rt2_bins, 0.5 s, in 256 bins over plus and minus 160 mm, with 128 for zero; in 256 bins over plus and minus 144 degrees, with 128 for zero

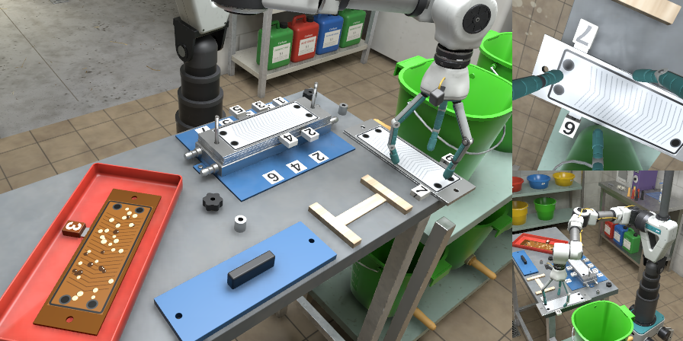R 741 -46 31, 9 -2 -100, -96 27 -9, 100, tips 0 -56 200, 49 28 200, -49 28 199. Base. Camera 987 -841 587, -51 58 -63, 72 69 7

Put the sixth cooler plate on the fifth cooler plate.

0 127 128 122 128 128 128 126 128 135 128 122 124 128 134 124 128 128 128 128
